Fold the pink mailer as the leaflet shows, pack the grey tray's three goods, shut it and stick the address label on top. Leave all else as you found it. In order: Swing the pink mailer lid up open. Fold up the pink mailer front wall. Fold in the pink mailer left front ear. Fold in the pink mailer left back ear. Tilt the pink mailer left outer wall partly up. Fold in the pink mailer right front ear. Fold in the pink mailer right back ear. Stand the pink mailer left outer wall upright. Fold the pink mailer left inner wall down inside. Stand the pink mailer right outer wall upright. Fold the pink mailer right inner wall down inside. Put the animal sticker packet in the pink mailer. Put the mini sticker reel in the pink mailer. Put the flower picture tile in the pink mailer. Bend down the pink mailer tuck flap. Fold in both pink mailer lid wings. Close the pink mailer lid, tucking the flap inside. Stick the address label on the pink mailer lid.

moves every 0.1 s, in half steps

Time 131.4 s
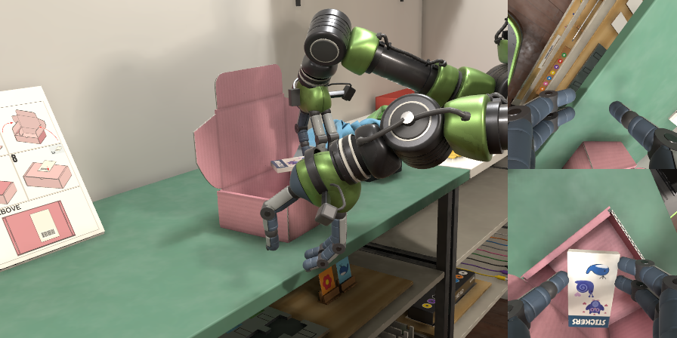C515 R524567518501600501536500407051t500465645i512535646m488532647e612539501 L509578433461588527410458510037t500528646i512473647m488473646e621517376

hold
hold
R499500498
hold
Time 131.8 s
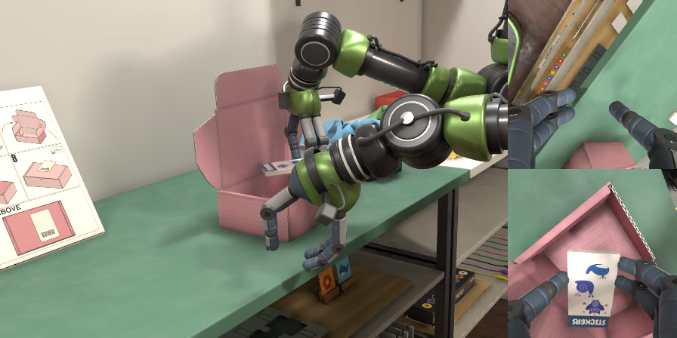C515 R520568517500600500537500407051t500465645i512535646m488532647e609539501 L509578433461588527410458510037t500528646i512473647m488473646e621517376

hold
hold
hold
R501500502
hold
hold
R502498501
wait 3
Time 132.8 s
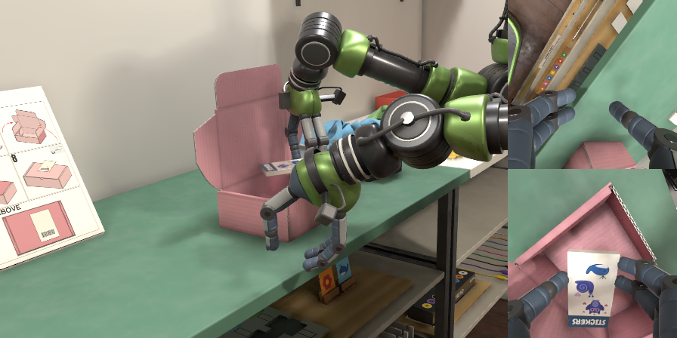C515 R520568517500600500537500407051t500465645i512535646m488532647e609539501 L509578433461588527410458510037t500528646i512473647m488473646e621517376

R502536499
R500572500
R502594499
R502590499
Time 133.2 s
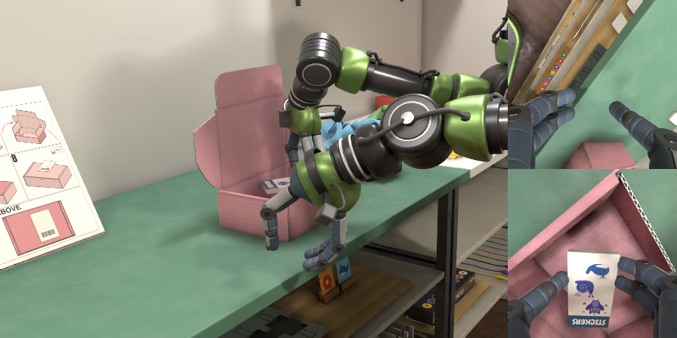C515 R520578517500600500537500407051t500465645i512535646m488532647e611539501 L509578433461588527410458510037t500528646i512473647m488473646e621517376

R502574499
R500556500t500508499i500493499m500493498
R500534500t500503500i500498500m500498500
R502516499t500499500i500501500m500501500
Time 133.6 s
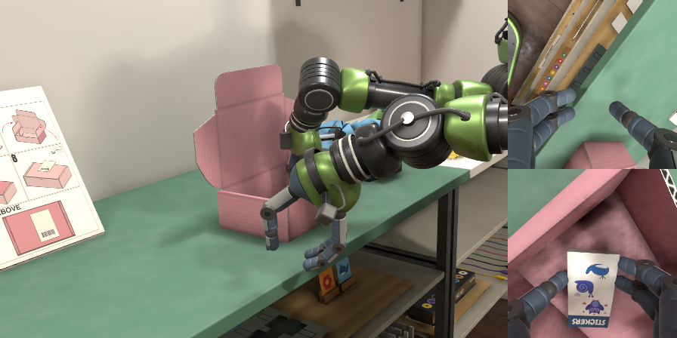C515 R520587517500600500537500407052t500465645i512536646m488532647e613539501 L509578433461588527410458510037t500528646i512473647m488473646e621517376

R502506499t500498500i500502500m500502500
Rt500497500i500503500m500503500
Rt500496500i500504500m500504500
Ri500503500m500504500
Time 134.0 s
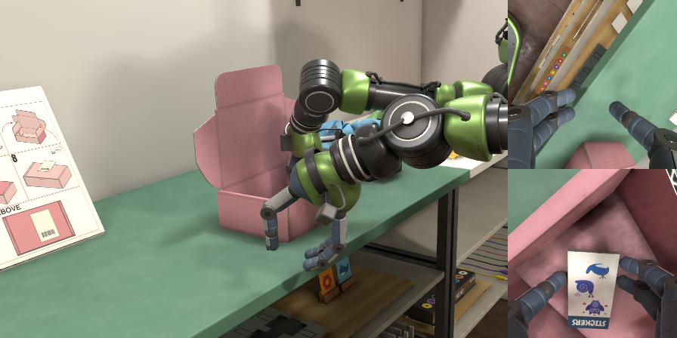C515 R520587517500600500537500407059t500461645i512539646m488535647e613539501 L509578433461588527410458510037t500528646i512473647m488473646e621517376

Ri500501500m500504500
hold
Ri500499500m500501500
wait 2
R502464499
R502430499
